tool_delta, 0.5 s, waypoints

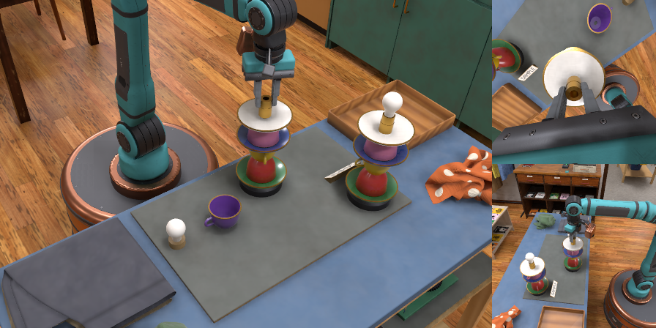R 67 747 1047, 0 100 0, -98 0 -18, 28. Camera 1022, 2 67 74, 100 -3 0

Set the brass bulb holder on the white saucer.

R500500503500500500472
